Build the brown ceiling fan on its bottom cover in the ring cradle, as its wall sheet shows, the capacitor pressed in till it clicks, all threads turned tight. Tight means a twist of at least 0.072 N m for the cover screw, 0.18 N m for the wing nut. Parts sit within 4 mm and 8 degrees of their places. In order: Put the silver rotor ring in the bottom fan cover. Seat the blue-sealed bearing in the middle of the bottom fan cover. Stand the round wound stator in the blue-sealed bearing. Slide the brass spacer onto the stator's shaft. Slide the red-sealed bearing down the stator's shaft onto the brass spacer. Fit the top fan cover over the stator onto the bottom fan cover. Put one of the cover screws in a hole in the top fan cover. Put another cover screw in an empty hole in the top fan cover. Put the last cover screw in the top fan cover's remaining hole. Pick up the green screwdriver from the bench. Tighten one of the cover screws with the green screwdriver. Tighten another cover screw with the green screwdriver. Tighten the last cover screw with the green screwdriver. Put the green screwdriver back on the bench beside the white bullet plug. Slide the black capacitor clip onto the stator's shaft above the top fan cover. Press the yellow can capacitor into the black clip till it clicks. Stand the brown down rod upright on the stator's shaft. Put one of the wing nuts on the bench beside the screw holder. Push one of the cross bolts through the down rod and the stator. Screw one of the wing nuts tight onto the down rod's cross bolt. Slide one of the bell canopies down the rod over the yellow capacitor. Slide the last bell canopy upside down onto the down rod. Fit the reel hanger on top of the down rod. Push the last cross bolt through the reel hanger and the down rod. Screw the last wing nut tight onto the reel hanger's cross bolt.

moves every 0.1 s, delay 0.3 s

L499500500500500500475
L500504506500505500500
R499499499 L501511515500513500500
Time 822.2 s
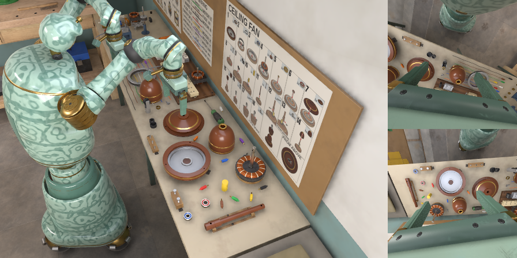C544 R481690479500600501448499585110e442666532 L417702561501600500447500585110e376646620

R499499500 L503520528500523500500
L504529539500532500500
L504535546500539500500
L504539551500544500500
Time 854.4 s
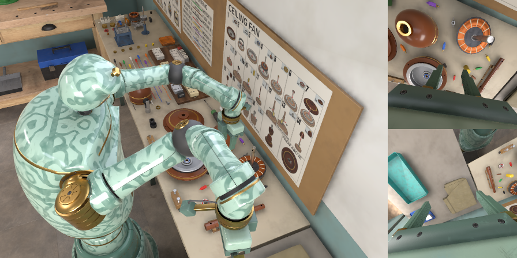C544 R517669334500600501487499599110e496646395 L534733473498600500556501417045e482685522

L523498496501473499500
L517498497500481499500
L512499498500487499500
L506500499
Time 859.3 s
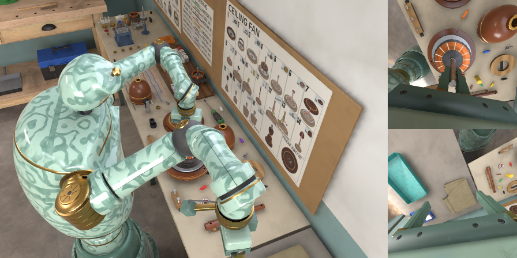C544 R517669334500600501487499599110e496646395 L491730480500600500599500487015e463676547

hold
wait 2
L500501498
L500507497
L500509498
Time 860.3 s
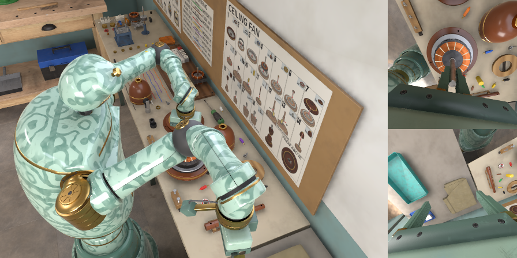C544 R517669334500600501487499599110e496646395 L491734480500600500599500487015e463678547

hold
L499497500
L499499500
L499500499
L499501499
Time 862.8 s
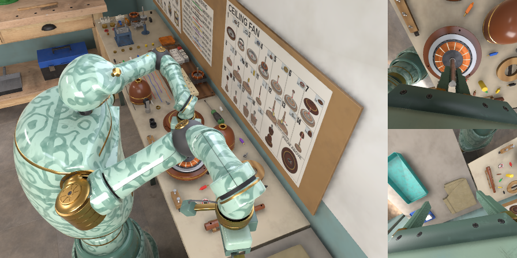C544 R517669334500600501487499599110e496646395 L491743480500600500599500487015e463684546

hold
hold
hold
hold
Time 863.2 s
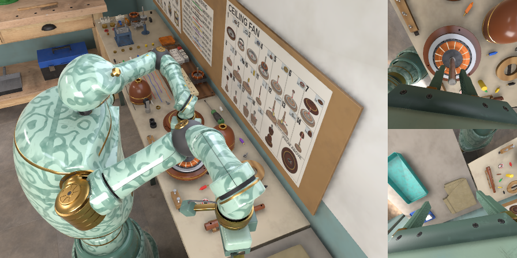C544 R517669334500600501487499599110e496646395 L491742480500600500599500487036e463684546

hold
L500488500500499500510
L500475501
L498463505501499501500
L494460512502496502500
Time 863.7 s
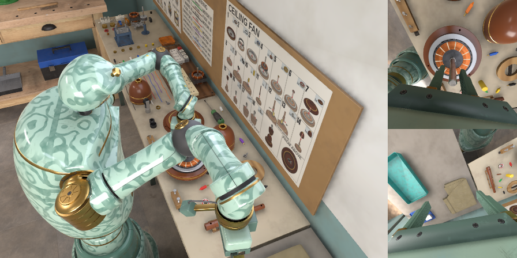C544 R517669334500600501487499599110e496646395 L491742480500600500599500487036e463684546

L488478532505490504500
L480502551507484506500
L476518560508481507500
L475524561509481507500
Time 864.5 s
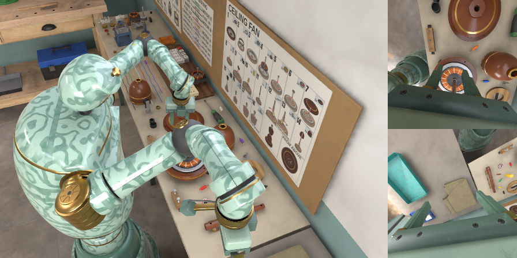C544 R517669334500600501487499599110e496646395 L481734504489599509598509515046e446674558

L476527561512482505500
L476527560513483504500
L476526560514483504500
L476526560514483504500
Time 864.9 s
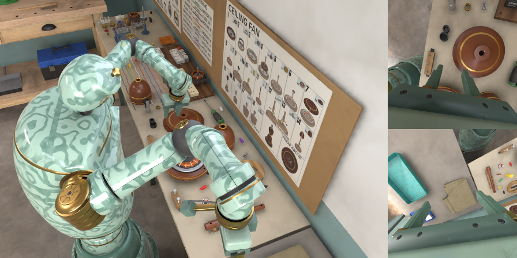C544 R517669334500600501487499599110e496646395 L472745529477596517590513542046e429678563

L477524556513484503500
L479521549511486502500
L484517539509489502500
L488512529507492502500
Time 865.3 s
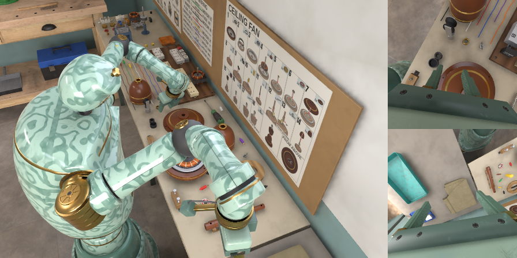C544 R517669334500600501487499599110e496646395 L461757556465589528573508567046e418680564

L491509520505495501500
L493506514504496500500
L496503508
hold
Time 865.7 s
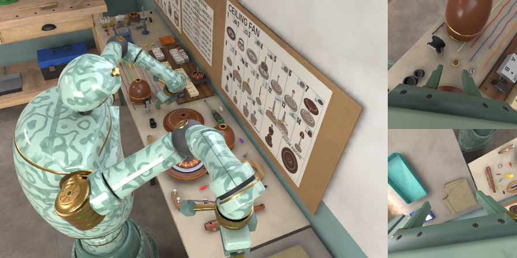C544 R517669334500600501487499599110e496646395 L456763570458585531563503577046e417681564

hold
hold
hold
hold
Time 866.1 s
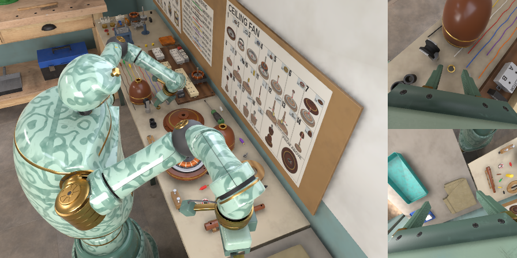C544 R517669334500600501487499599110e496646395 L454765574457584533560500580046e416681564

hold
L496506502500500500495
L492512505
L492513505
L494510504
L495508503
L496507503
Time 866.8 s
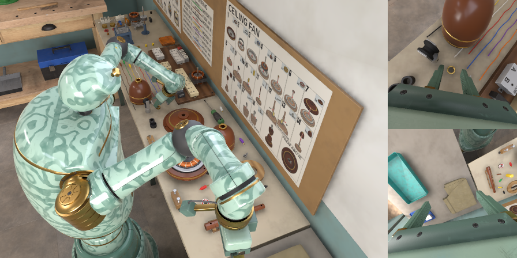C544 R517669334500600501487499599110e496646395 L452767575457584533560500580041e416682564

hold
L499501500
hold
hold
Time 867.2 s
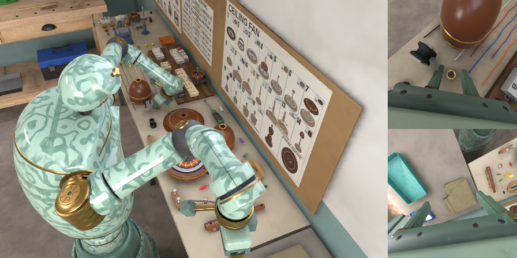C544 R517669334500600501487499599110e496646395 L450771576457584533560500580041e416682564

hold
L500501500
L500502500
L499503500
L499503500
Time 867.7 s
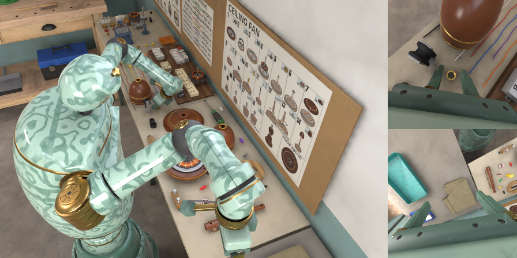C544 R517669334500600501487499599110e496646395 L450772577457584533560500580041e416682564

L499503500
L500500500
hold
hold
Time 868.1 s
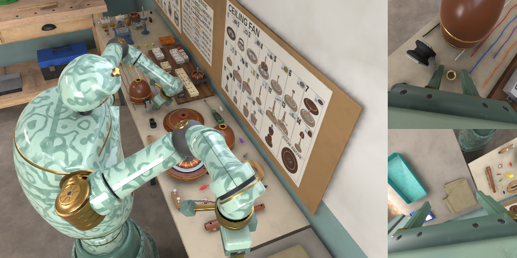C544 R517669333500600501487499599110e496646395 L450772577457584533560500580040e417683564

hold
hold
hold
L499499500
hold
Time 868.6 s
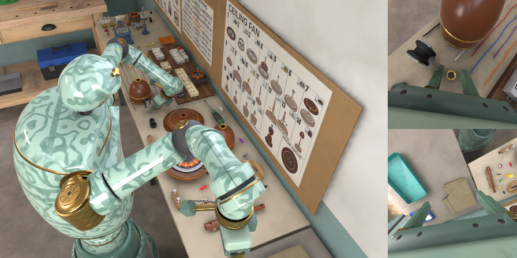C544 R517669334500600501487499599110e496646395 L450772577457584533560500580041e417683564

hold
hold
L500499499500500501460
hold
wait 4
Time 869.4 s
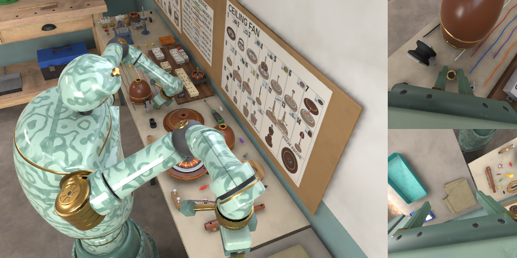C544 R517669334500600501487499599110e496646395 L450772576456583533560500580022e417683564

L500488500
L499475500
L499461500
L500452499500500500500
L502443495500497499500
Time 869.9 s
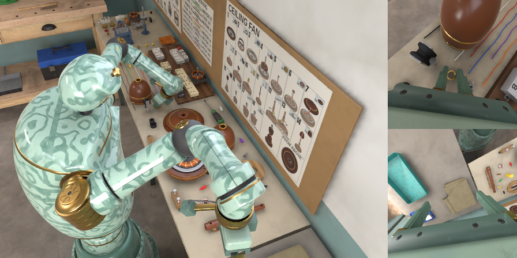C544 R517669334500600501487499599110e496646395 L450769576456584533560500580022e416682564

L504440487500492498500
L509446472499483495500
L515456458499475493500
L521471446499468491500
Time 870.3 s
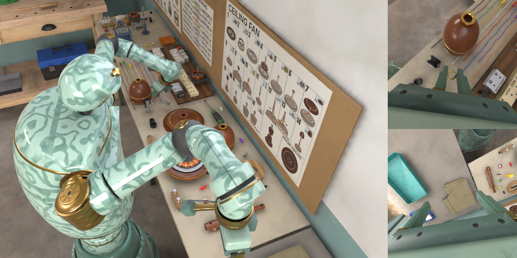C544 R517669334500600501487499599110e496646395 L451745574457585531557499582022e406677564

L524484439498464489500
L525492435497461490500
L525494434496460492500
L526494433495460495500
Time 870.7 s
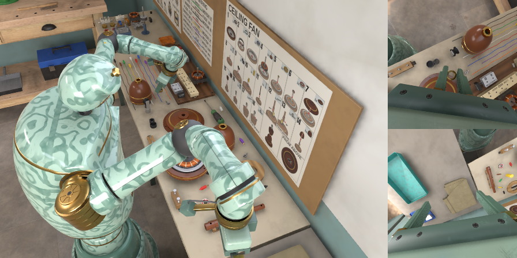C544 R517669334500600501487499599110e496646395 L458733557460590515524494597022e409676565

L526494433494459497500e527499498
L526493433493459498500
L526493434493459499500
L526493433492460503500
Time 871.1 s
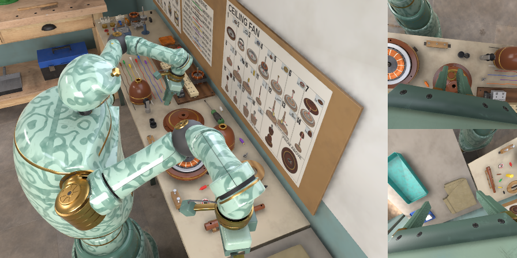C544 R517669334500600501487499599110e496646395 L468730530467594491469499595022e419677565

L526493434490461506500
L524493440490464506500
L521494448491469506500
L516494458492475505500
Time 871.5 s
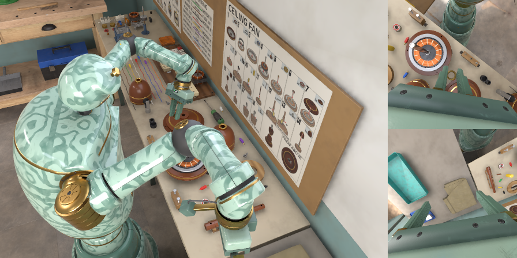C544 R517669334500600501487499599110e496646395 L479728503478592466422504563022e430677563

L513496468494481504500
L509497478496486502500
L506498484497490501500
L503498491
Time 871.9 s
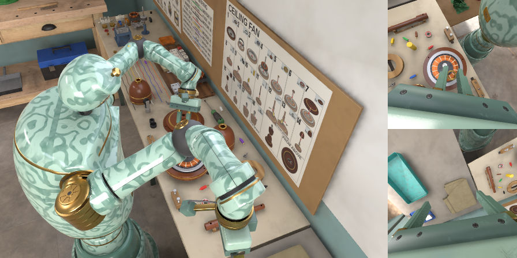C544 R517669334500600501487499599110e496646395 L487726483488585449403502526022e440678560

L501499496499498500500
hold
hold
hold
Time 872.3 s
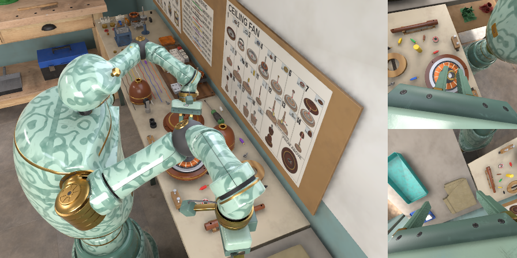C544 R517669334500600501487499599110e496646395 L490725477493584446401501515022e443679559

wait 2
L500500501
L500503501500500501500
L501505501
L501505500
L501505500
L500505500
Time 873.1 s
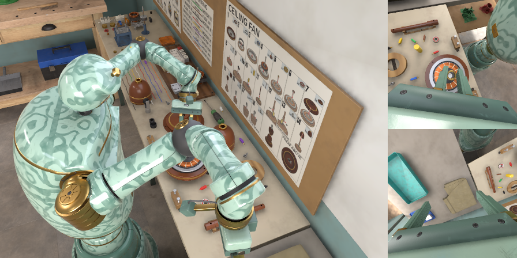C544 R517669334500600501487499599110e496646395 L490726478493583445401501514022e443679559

L500505500
L500505500
L499505500
L499505500
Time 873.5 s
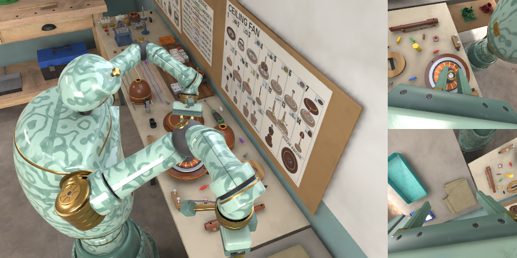C544 R517669334500600501487499599110e496646395 L490728478492583445401500514022e443680559

L499504500
hold
hold
L500500500
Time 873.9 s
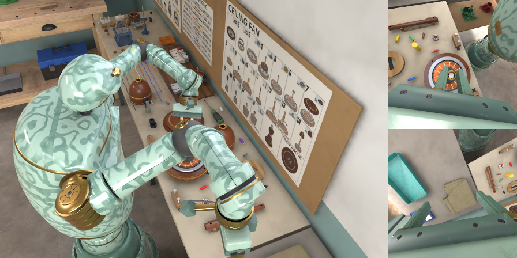C544 R517669334500600501487499599110e496646395 L490730478492583445401500514022e443681559

hold
L500506500
L499518500
L499530500
L499537500e502511498
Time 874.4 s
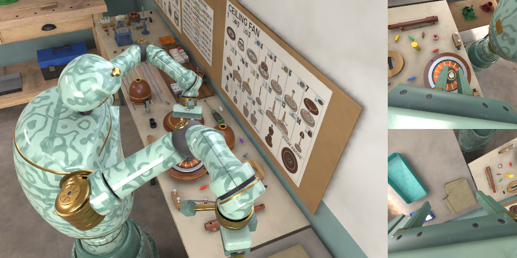C544 R517669334500600501487499599110e496646395 L491731478492583445401500514022e443681558

L499536500
L499531500
L499524500
L499518500
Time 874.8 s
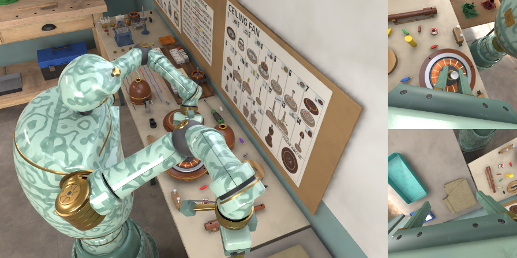C544 R517669334500600501487499599110e496646395 L490746478492583445401500514021e444686558

L500511500
hold
hold
hold
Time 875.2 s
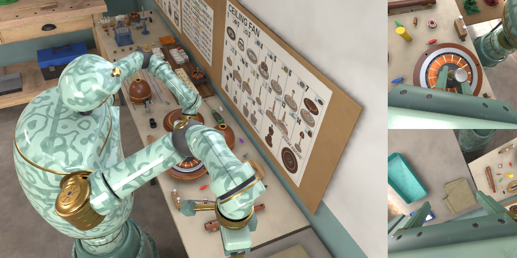C544 R517669334500600501487499599110e496646395 L490754478492583445401500514022e445689557

L499500500
L500502500
L500504499
L500504499
L499504500500499500500
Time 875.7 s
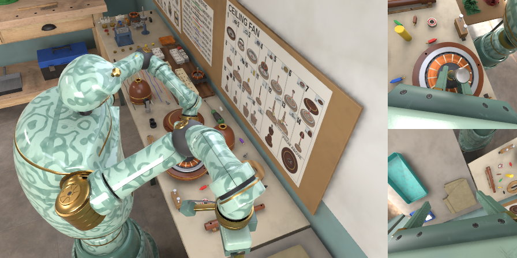C544 R517669334500600501487499599110e496646395 L490754478492583445401500514022e445690557

L499504500
L499500500500500500500
hold
hold
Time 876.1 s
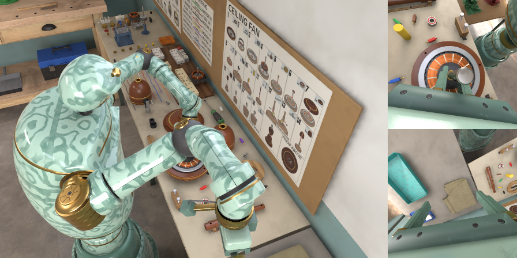C544 R517669334500600501487499599110e496646395 L491756478493583445401500514022e445691556

hold
hold
hold
L500500499500500500511
hold
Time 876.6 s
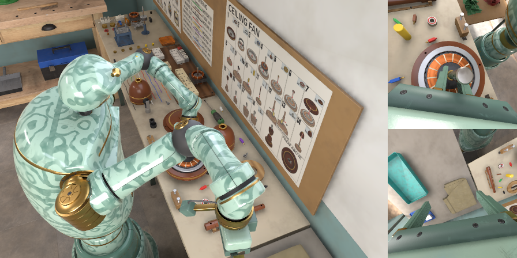C544 R517669334500600501487499599110e496646395 L490756478493583445401500514021e445691557

hold
L499499500
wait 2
L500498501500500500520
L501490506
L502480513
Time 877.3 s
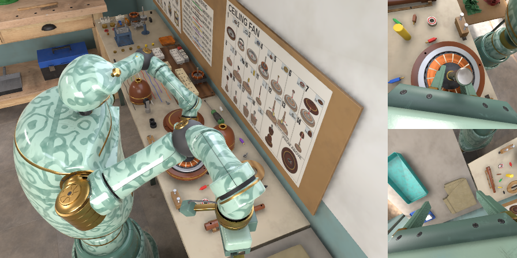C544 R517669334500600501487499599110e496646395 L490756478493583445401500514032e445691556

L503469520
L507464524
L527471518500502500500
L547484509500504501500
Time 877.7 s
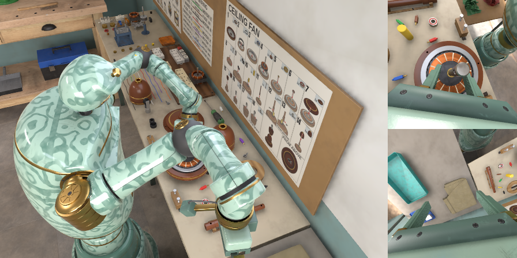C544 R517669334500600501487499599110e496646395 L491752480493583445401500514052e443689558

L560498498500505501500
L562507489501505500500
L557513479501506499500
L550516468501507499500
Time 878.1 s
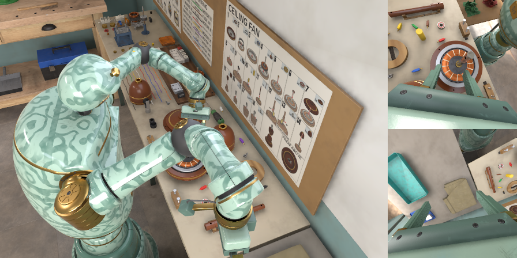C544 R516669334500600501487499599110e496646395 L504740488490583445401500517052e452685554

L538519457501508499500
L525520448501509499500
L507521442501509499500
L491520441500508499500
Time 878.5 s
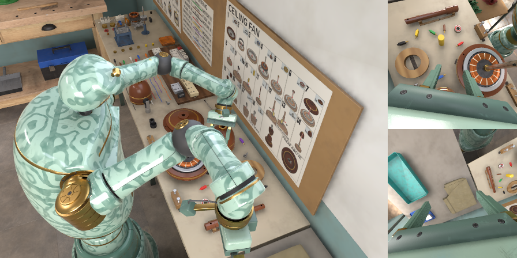C544 R517669334500600501487499599110e496646395 L525745480485583447403499525052e468689541

L475516445500507499500
L464513450500506499500
L461511458500504499500e501505495
L463510465500503500500
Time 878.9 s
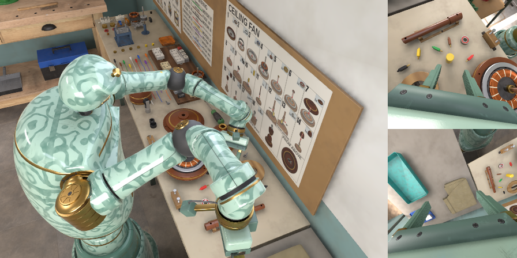C544 R517669333500600501487499599110e496646395 L529753458479584449407499538052e480694522

L471510475500502500500
L479512482500502500500
L487512490
L493511494
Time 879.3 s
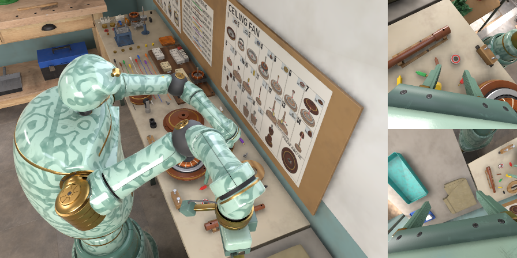C544 R517669334500600501487499599110e496646395 L513759438476584452410500544052e481698518

hold
L499502499
hold
hold
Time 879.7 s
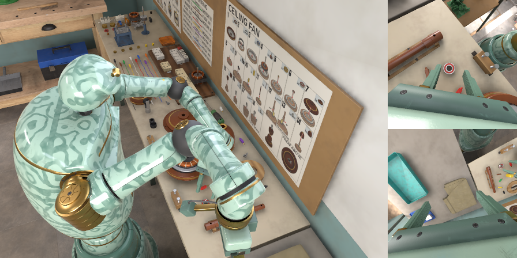C544 R517669334500600501487499599110e496646395 L509763434475584452411500546052e481700517

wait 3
L501506496
L502512492
L500513491
L498511493
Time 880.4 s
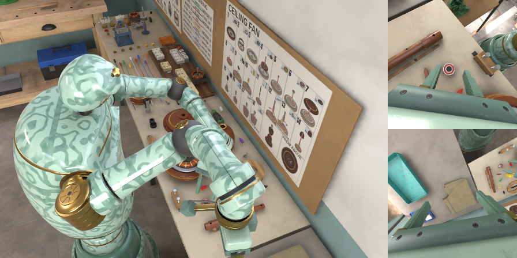C544 R517669334500600501487499599110e496646395 L509765434475584452411500546052e481701516

L497508495
L498506496
L499503497
L499501499
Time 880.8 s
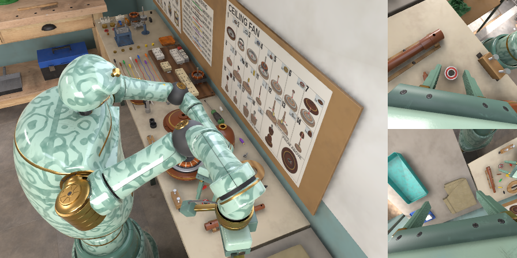C544 R517669334500600501487499599110e496646395 L509769431475584452411499546052e481703513

L499500500
hold
hold
hold
L500500500
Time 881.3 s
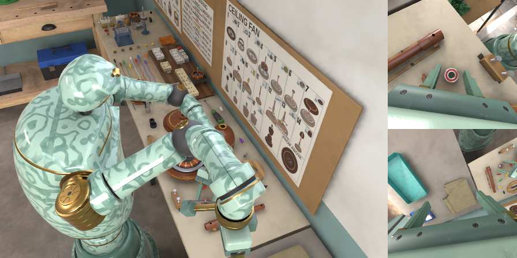C544 R517669334500600501487499599110e496646395 L508771430475584452411500546052e481705512

L500502500
L499503500
L499503500
L500503500
L500503500
L500503500
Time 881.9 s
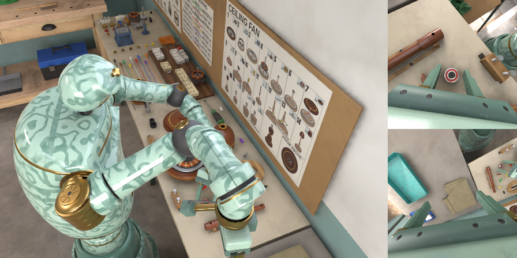C544 R517669334500600501487499599110e496646395 L508772430475584452411500546052e481705512

L499503500
L499499500
hold
L500500500
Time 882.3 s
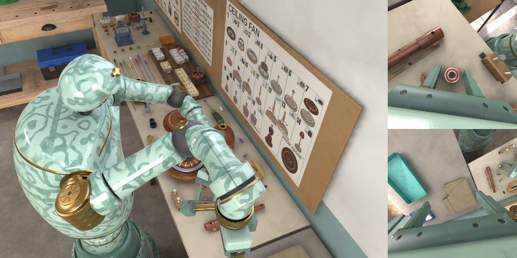C544 R517669334500600501487499599110e496646395 L508773430475584452411500546052e481706512

hold
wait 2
L500499500
hold
hold
